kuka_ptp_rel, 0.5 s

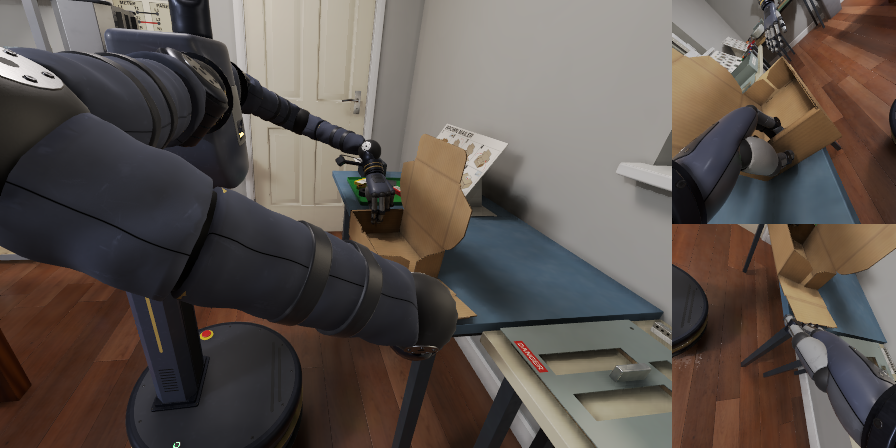R joints 47 94 -78 104 122 -42 -70, 368 -437 782, -4 -5 -100, 53 84 -7, 28, tips 55 104 74, 27 140 102, 4 153 102, -18 145 97, -40 123 85. L joints 59 46 -79 97 105 -46 -56, 487 87 790, 4 -18 -98, -3 98 -19, 4, tips 15 -41 124, 23 -60 125, 6 -60 124, -10 -42 62, -22 -39 57. Torso joints 634. Base. Camera 209 -732 1182, 17 88 -44, 98 -16 6

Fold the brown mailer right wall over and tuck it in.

R: PTP_REL {A1 -1.47, A2 -1.86, A3 -2.85, A4 -3.57, A5 8.77, A6 3.27, A7 -10.04}
R: GRIP(27.6)
L: PTP_REL {A1 -0.02, A2 -0.12, A3 -0.01, A4 -0.15, A5 -0.04, A6 -0.02, A7 -0.02}
L: GRIP(0.0)
L: SET_ring({ring_x -0.2, ring_y -2.6, ring_z -2.1})
L: SET_little({little_x 0.1, little_y -0.9, little_z -3.0})
